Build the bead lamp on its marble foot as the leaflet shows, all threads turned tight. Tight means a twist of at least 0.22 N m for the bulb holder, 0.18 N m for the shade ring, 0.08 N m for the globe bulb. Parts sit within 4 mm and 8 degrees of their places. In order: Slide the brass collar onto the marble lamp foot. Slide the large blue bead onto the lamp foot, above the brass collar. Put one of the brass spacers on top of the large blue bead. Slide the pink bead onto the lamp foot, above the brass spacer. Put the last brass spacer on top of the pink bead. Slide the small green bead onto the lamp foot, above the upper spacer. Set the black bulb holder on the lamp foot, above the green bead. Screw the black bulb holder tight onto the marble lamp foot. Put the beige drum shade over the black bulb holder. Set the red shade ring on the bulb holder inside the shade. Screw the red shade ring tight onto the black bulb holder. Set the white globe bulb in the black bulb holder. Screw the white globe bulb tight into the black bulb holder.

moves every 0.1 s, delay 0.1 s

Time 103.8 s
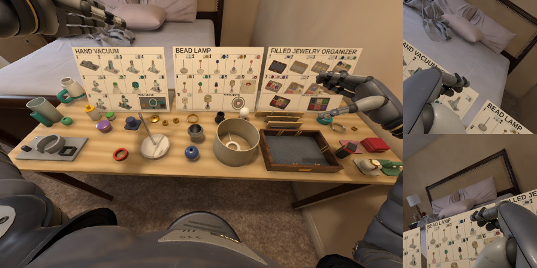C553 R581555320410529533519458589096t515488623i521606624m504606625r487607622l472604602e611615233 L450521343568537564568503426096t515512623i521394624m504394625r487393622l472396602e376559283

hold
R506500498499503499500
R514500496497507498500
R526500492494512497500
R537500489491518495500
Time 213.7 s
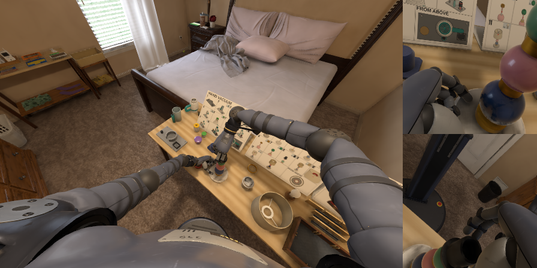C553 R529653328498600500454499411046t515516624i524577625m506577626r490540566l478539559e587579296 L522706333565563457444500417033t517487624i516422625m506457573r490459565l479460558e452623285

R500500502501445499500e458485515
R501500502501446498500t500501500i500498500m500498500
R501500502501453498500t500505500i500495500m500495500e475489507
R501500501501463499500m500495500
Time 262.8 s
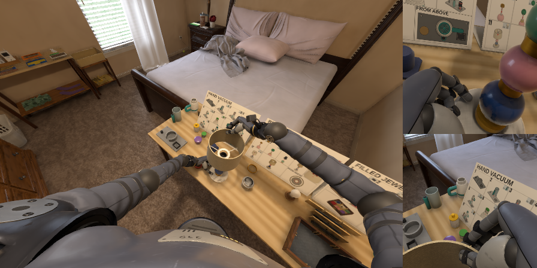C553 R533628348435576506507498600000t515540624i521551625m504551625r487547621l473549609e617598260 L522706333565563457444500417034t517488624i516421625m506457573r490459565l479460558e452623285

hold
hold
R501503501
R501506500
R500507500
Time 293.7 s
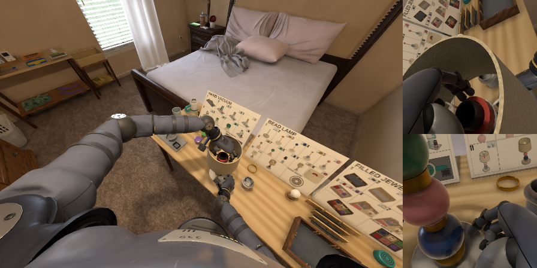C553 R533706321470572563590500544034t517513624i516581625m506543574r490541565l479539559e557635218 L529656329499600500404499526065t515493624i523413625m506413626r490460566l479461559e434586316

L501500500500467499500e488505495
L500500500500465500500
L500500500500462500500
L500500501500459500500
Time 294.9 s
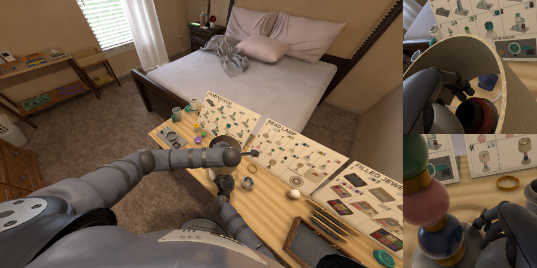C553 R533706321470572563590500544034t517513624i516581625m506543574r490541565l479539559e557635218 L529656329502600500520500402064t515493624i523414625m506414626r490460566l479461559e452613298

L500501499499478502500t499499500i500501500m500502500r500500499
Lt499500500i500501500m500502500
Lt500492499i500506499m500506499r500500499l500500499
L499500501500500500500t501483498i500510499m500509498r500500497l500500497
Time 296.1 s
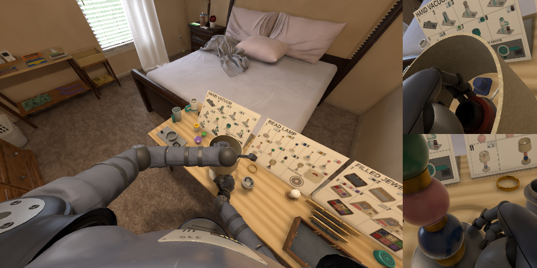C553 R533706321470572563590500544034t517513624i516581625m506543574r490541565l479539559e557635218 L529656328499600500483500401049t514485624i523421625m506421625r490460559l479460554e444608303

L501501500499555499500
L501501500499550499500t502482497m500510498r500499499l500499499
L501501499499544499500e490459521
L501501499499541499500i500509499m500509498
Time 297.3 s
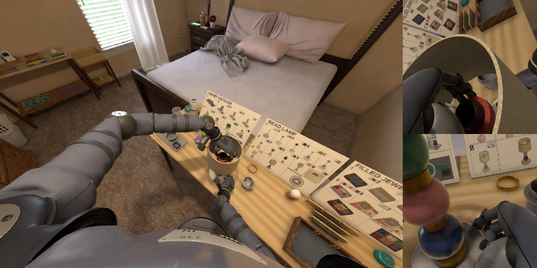C553 R533706321470572563590500544035t517513624i516581625m506543574r490541565l479539559e557635218 L529656329500600500410500543049t515485624i524421625m506422625r490457556l478458551e438585317

L501501500500553500500
L501501500500556501500e562492497
L500501500500556501500
L500501500500556501500
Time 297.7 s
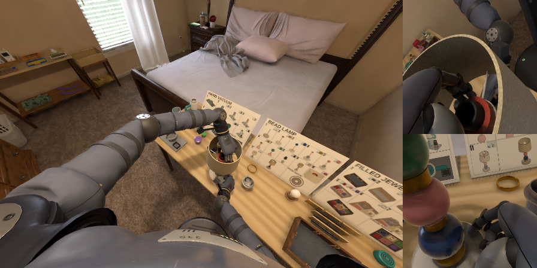C553 R533706321470572563590500544035t517513624i516581625m506543574r490541565l479539559e557635217 L529656328501600500464500593049t515486624i524422625m506422625r490457556l478458551e459585316

L500501500500551501500
L500500500501541501500
L500500500501528501500t500489499i499505500m500504500
L499500501500513501500t499499500i500501500m500501500
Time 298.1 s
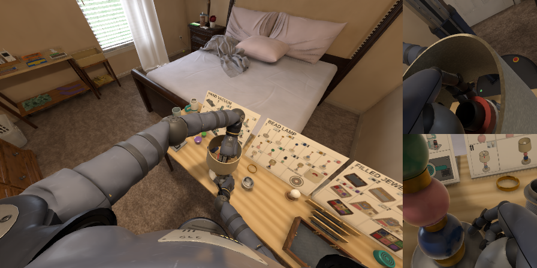C553 R532706321470571563590500544035t517513624i516581625m506543574r490541565l479539559e557635218 L529656328501600500536500593049t517486624i524422625m506422625r490457556l478458551e480583311

L500500501500504501500t499501500i500499500m500499500
L500501501t499502500i500497500m500497500
Lt499503500i500496500m500496500
Lt499506500i500493500m500493500r500501502l500501501
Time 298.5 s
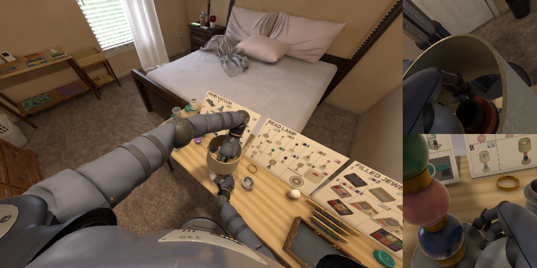C553 R533706321470572563590500544035t517513624i516581625m506543574r490541565l479539559e557635218 L529656328500600499547501588053t516488625i524420626m506420625r490457556l478458551e483582309

Lr500501504l500502504
Lt499503500i500497500l501503504
Lr500501506l501501505
hold
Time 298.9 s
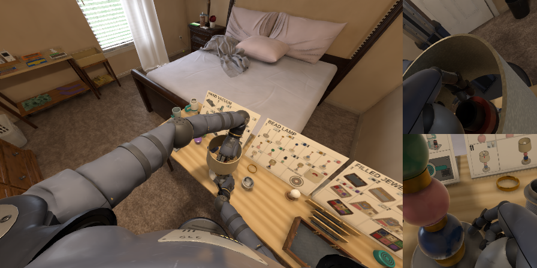C553 R533706321470572563590500544035t517513624i516581625m506543574r490541565l479539559e557635218 L529656328500600500547500588065t515494625i524413626m506414625r490458559l478460554e483582309

Lr499500503l500500503
Lr500500502
L500500500500494500500r500500502l500500502
L500500500500482500500t500499500
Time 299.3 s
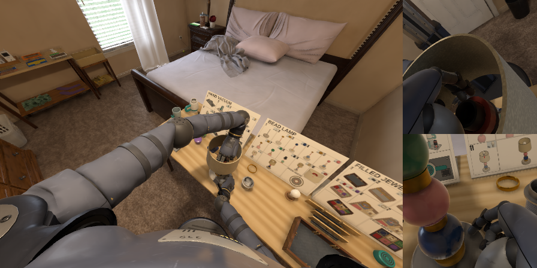C553 R533706321470572563590500544035t517513624i516581625m506543574r490541565l479539559e557635218 L529656328500600500547500588065t515494625i524413626m506414625r490459564l478461558e483582309

L500501501500468500500r500501501
L499501501500455500500e457506515
L499500502500447500500r500500501
L499500501500445499500
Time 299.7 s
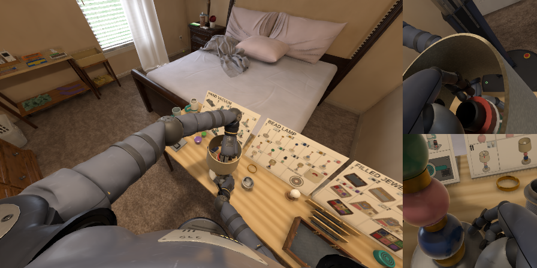C553 R532706321469571563590500544035t517513624i516581625m506543574r490541565l479539559e557635218 L529657328499600500504500600065t515493625i524413626m506414625r490460566l478461559e472584313

L499500500500444499500e436510506
L499500501500444499500
L500500500500447499500
L501500500500453499500
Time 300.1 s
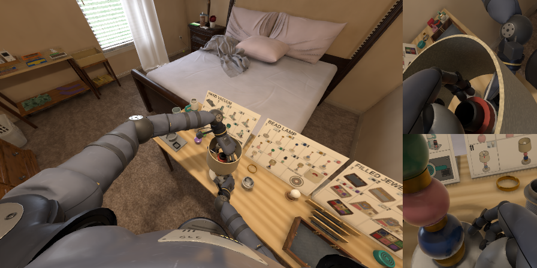C553 R533706321470572563590500544035t517513624i516581625m506543574r490541565l479539559e557635218 L529657328499600501429499570065t515493625i524413626m506414625r490460566l478460559e446588316

L501500500500458499500e469494499
L500501500500462499500e476496498
L500500500500464499500
L500500499500465500500
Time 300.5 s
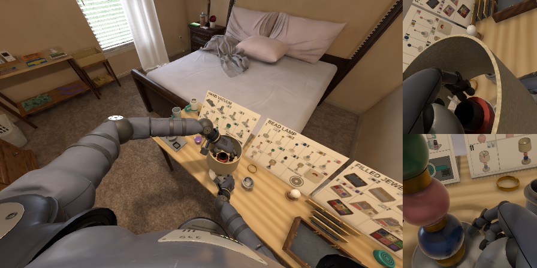C553 R533706321470571563590500544035t517513624i516581625m506543574r490541565l479539559e557635218 L529657328499600500401499513065t515493625i524413626m506414625r490460566l478460559e432587315

L501500500500464500500e492519488
L501501501500460500500
L500501501500457500500
L501500501501453500500
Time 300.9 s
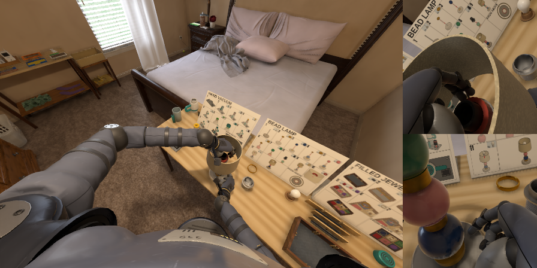C553 R533706321470572563590500544035t517513624i516581625m506543574r490541565l479539559e557635218 L529657328499600500409499459065t515493625i524413626m506414625r490460566l478460559e428594310

L501500502501447500500e526534480
L501501502500444500500
L501501501500444501500e546526481
L500501500500444501500
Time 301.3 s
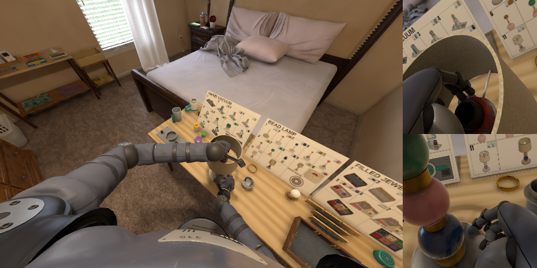C553 R533706321470572563590500544035t517513624i516581625m506543574r490541565l479539559e557635218 L529656328501600499462500407065t515493625i524413626m506414625r490460566l478460559e438609301

L500501500500444501500t500498500i500502500m500503500e555516481
L500501500500452502500t500490500i500510500m500505500
L501501499500463502500t500490500m500505500e538498494
L500501499499478502500t500496500i500505500m500505500
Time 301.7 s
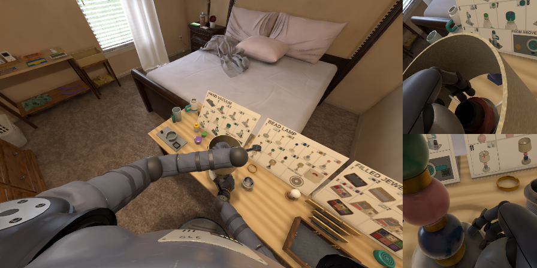C553 R532706321470571563590500544035t517513624i516581625m506543574r490541565l479539559e557635218 L529656329501600500539500408059t515490625i524417626m506416625r490460566l478460559e458616294

Lt500502500i499500500m500502500
Lt501495499i499504499m500503499r500500499
L499501500500500500500t501486498i499508499m500506498r500500497l501500498
L500501500t501479497i499511499m500510498
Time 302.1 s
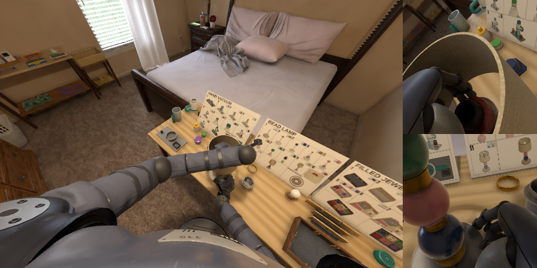C553 R533706321470572563590500544035t517513624i516581625m506543574r490541565l479539559e557635217 L529656328500600500556500417052t515486625i524420626m506419625r490460566l478460559e464615293

L500500500500501500500t501479496i499512498r500500497l501500497
L500500500500510500500t501479496m500510498r500500497e491497506
L500500501500522500500r500500497l500500498
L500500501500536500500r500500497l500500498
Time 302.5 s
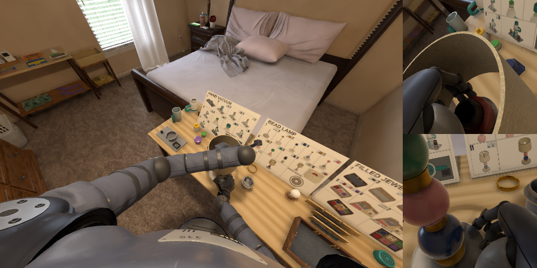C553 R532706321469571563590500544035t517512624i516581625m506543574r490541565l479539559e557635218 L529657328500600500552500414049t516484624i524421625m506420625r490460562l479460556e462614294

L500500501500548500500t501481497r500500497l500500498e455488519
L500500501500553500500
L500501501499554500500i498511499r500499497l500499498
L500501500499554500500e457473518
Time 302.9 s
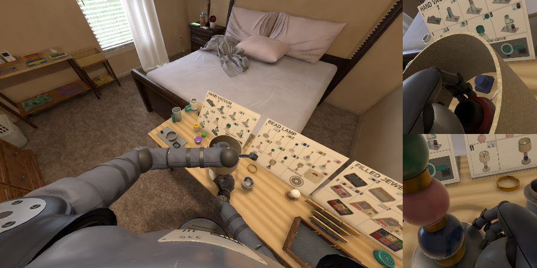C553 R533706321470571563590500544035t517513624i516581625m506543574r490541565l479539559e557635218 L529657328499600500489500401049t515485624i524421625m506420625r491460559l479460554e445610301

L500501500500554499500t501482497i499510499m500508498l500499498
L500501500499552499500t501483497r499499499
L500501500499549500500l500499499e486462521
L501501500499544500500r499499499
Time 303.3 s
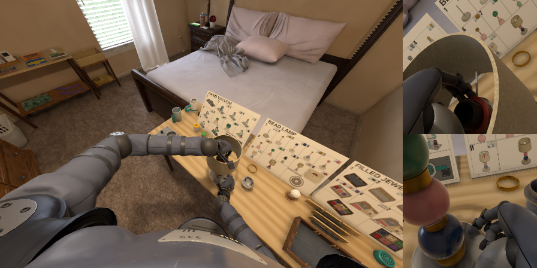C553 R533706321470572563590500544035t517513624i516581625m506543574r490541565l479539559e557635218 L529657328499600500421499439049t515484624i524421625m506420625r490459557l478459552e430597309

L501501500499537499500r500498499
L500500501499532499500
L500500501499531500500
L501501501500533500500
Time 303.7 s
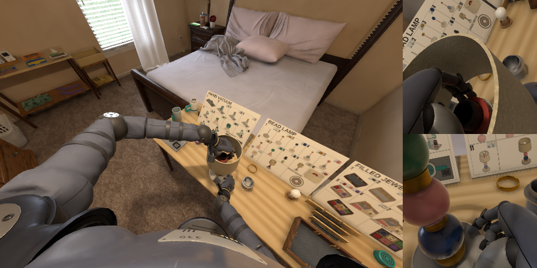C553 R533706321470572563590500544035t517513624i516581625m506543574r490541565l479539559e557635217 L529657328499600500400500492049t514485624i524422625m506420625r490457556l478458551e430583316

L501500501500534500500
L501500500499535500500e519517495
L501501500499541500500
L501501500500548500500
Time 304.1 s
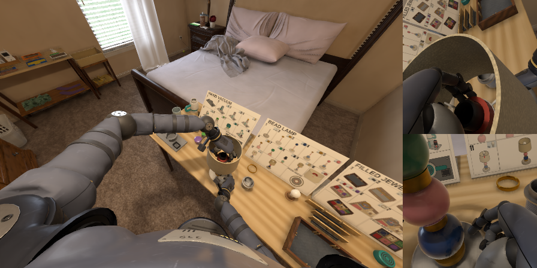C553 R533706321470572563590500544035t517513624i516581625m506543574r490541565l479539559e557635218 L529657328499600500409499541049t515485624i524422625m506421625r490457556l478458551e437585317

L501500500500543500500
L501500500500533500500
L501500500500527500500
L501500500500526500500
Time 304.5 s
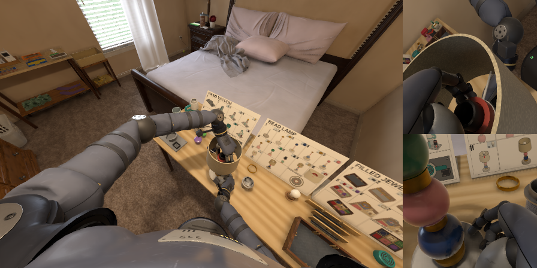C553 R532706321470572563590500544035t517512624i516581625m506543574r490541565l479539559e557635217 L528657328500600500449500586049t516486624i524422625m506421625r490457556l478458551e453587316

L501500500500526501500
L501500500500526501500
L501500500500526501500t501481497i499508499m500506499e530492495
L501500500501526500500
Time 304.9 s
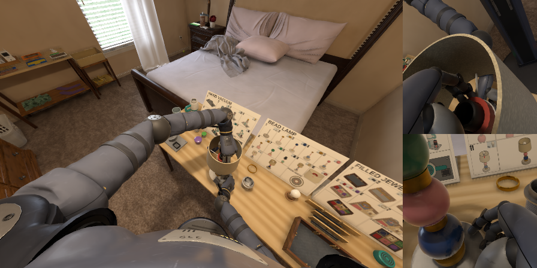C553 R533706321470572563590500544035t517513624i516581625m506543574r490541565l479539559e557635217 L529657328500600499485501599049t516486624i524422625m507421625r490457556l478458551e466586314

L501500500501526500500
L500500500500524501500
L500500500500516501500
Lt497481497m500505499
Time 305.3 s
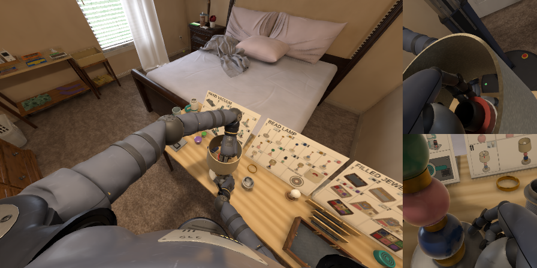C553 R533706321470572563590500544035t517513624i516581625m506543574r490541565l479539559e557635217 L529657328501600499521500598049t518486624i524422625m506422625r490457556l478458551e477583312

hold
Lt494481497
L500500500501502501500
L500500500501511501500
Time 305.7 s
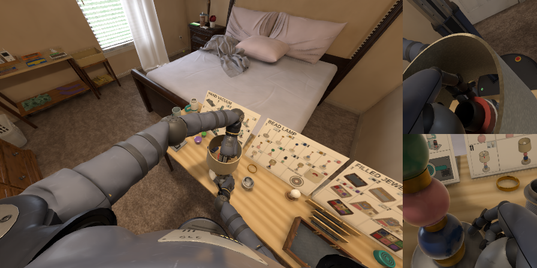C553 R533706321470572563590500544035t517512624i516581625m506543574r490541565l479539559e557635217 L529657328500600499526500596049t518486624i524422625m506422625r490457556l478458551e479583311

L500500500500521500500t494482497
L500500500500518500500
L501500500
Lt492482497m501504499
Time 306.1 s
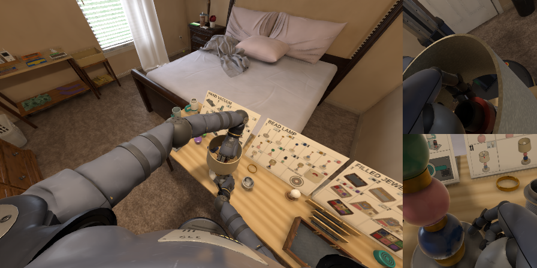C553 R533706321470572563590500544035t517512624i516581625m506543574r490541565l479539559e557635217 L529657328500600499545500589049t519486624i523422625m506422625r490457556l478458551e483582310

hold
Lt494486498i500506499m500503499
Lt498495500i500502500m500501500
Lt501500500i500499500m500499500
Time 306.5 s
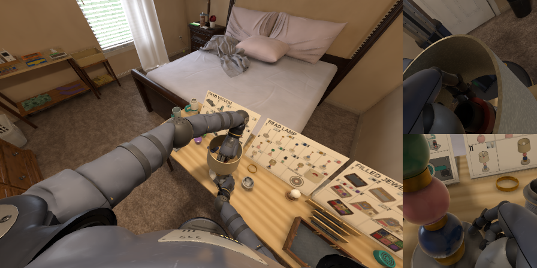C553 R533706321470572563590499543036t517511624i516581625m506543574r490541565l479539559e557635217 L529657328500600499546500589049t518486624i523422625m506422625r490457556l478458551e483582309

Lt500501500i500498500m500498500
Lt499502500i500496500m500496500
Lt499503500i500495500m500495500
Lt497505500i500493500m500494500r500501502l500500502
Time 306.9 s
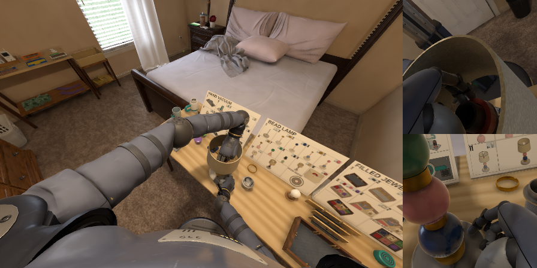C553 R533706321470572563590499544036t517512624i516582625m506543574r490541565l479539559e557635217 L529656328500600499546500589055t520490625i523420625m506420625r490457556l478458551e483582309

Lt496505499r500502506l500501504
Lt497502500r500502504l501502506
Lt498500500r500503504l500501504
Lr500502504
